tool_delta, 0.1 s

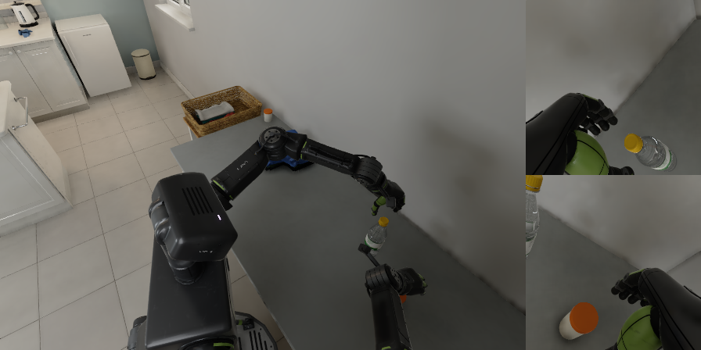R 408 848 355, 14 99 3, 93 -14 33, 82, tips 15 -2 124, 21 94 126, 4 95 126, -12 95 122, -27 93 108. L 397 727 565, 3 100 0, -97 3 -23, 59, tips 15 -10 125, 21 -84 126, 4 -84 126, -13 -84 122, -28 -86 109. Base. Camera 1811, -1 70 71, 100 2 0

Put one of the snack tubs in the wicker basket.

R503510524500500499499t500500500i500500500m500500500r500500500l500503499 L498492515499500500501t500500500i500500500m500500500r500500500l500500500 B500500500
